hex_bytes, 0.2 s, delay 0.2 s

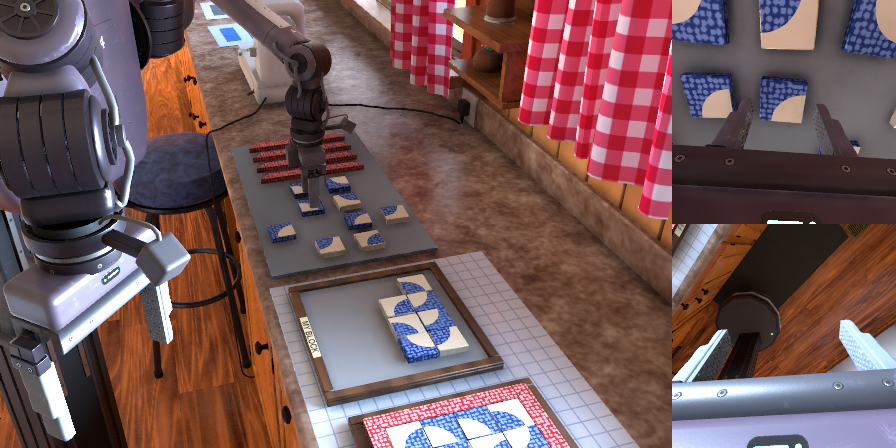R -193 401 419, 0 100 0, -44 0 -90, 110. L -68 711 1263, 0 100 0, 24 0 -97, 60. Base. Camera 762, -1 53 85, 100 2 0

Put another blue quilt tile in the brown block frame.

800800800800800800000800800800800800800755800800800
